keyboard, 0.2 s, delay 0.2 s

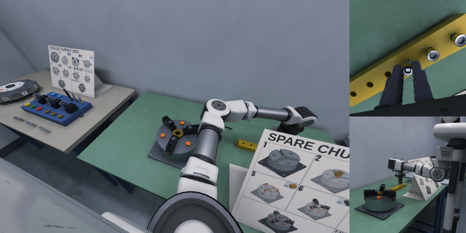R 511 550 337, 1 100 0, 77 0 -64, 15. Base. Camera 612, 0 70 72, 100 0 0

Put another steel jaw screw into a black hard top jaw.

> a1 r26 x15
